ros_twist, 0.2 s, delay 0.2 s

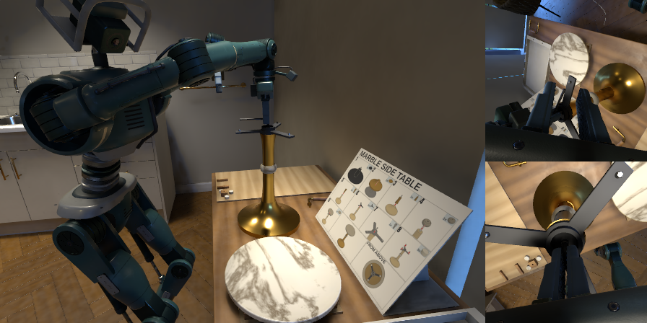R 500 76 380, 3 -1 -100, -1 -100 1, 5. L 339 154 485, 13 -70 -70, -11 69 -71, 26. Base. Camera 496 -785 559, -8 93 -35, 100 8 -4

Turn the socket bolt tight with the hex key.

right_twist: {linear: {x: 0.006, y: 0.008, z: 0.000}, angular: {x: 0.03, y: -0.08, z: -2.02}}
right_gripper: {position: 0.000}
left_twist: {linear: {x: 0.000, y: 0.000, z: 0.000}, angular: {x: 0.00, y: 0.00, z: 0.00}}
left_gripper: {position: 0.026}
cmd_vel: {linear: {x: 0.000, y: 0.000}, angular: {z: 0.00}}
